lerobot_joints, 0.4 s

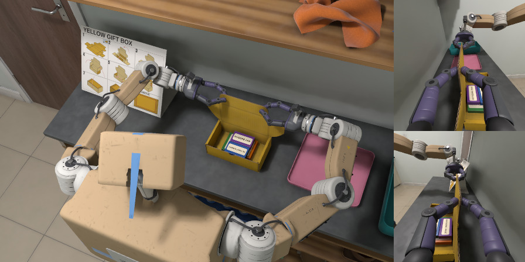R joints 71 34 -49 55 -67 44 117, 537 -138 233, 13 98 -14, 99 -12 8, 0, tips 0 -9 146, 0 8 148. L joints 77 15 -52 40 -67 40 112, 545 19 231, 4 -99 -14, -100 -3 -7, 0, tips 0 10 146, 0 -7 147. Torso joints 414. Base. Camera -284 -388 1397, 47 31 -83, 40 -91 -11
{"right_j1.pos": 71.1, "right_j2.pos": 33.9, "right_j3.pos": -48.6, "right_j4.pos": 55.4, "right_j5.pos": -66.5, "right_j6.pos": 43.8, "right_j7.pos": 116.9, "right_grip.pos": 0, "right_thumb_x.pos": 0.0, "right_thumb_y.pos": -9.0, "right_thumb_z.pos": 146.3, "right_index_x.pos": 0.0, "right_index_y.pos": 7.8, "right_index_z.pos": 147.5, "left_j1.pos": 76.6, "left_j2.pos": 15.2, "left_j3.pos": -51.7, "left_j4.pos": 40.1, "left_j5.pos": -66.5, "left_j6.pos": 40.1, "left_j7.pos": 112.4, "left_grip.pos": 0, "left_thumb_x.pos": 0.0, "left_thumb_y.pos": 9.7, "left_thumb_z.pos": 146.4, "left_index_x.pos": 0.0, "left_index_y.pos": -6.9, "left_index_z.pos": 147.1, "t1.pos": 414.1, "forward.pos": 0.0, "left.pos": 0.0, "turn_left.pos": 0.0}

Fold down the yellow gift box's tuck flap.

{"right_j1.pos": 67.3, "right_j2.pos": 39.1, "right_j3.pos": -51.3, "right_j4.pos": 67.5, "right_j5.pos": -56.4, "right_j6.pos": 44.0, "right_j7.pos": 89.8, "right_grip.pos": 0, "right_thumb_x.pos": 0.0, "right_thumb_y.pos": 5.8, "right_thumb_z.pos": 137.9, "right_index_x.pos": 0.0, "right_index_y.pos": -17.4, "right_index_z.pos": 132.7, "left_j1.pos": 71.0, "left_j2.pos": 21.5, "left_j3.pos": -52.7, "left_j4.pos": 57.0, "left_j5.pos": -57.6, "left_j6.pos": 37.7, "left_j7.pos": 86.5, "left_grip.pos": 0, "left_thumb_x.pos": 0.0, "left_thumb_y.pos": -5.0, "left_thumb_z.pos": 138.4, "left_index_x.pos": 0.0, "left_index_y.pos": 17.0, "left_index_z.pos": 133.1, "t1.pos": 414.0, "forward.pos": 0.0, "left.pos": 0.0, "turn_left.pos": 0.0}
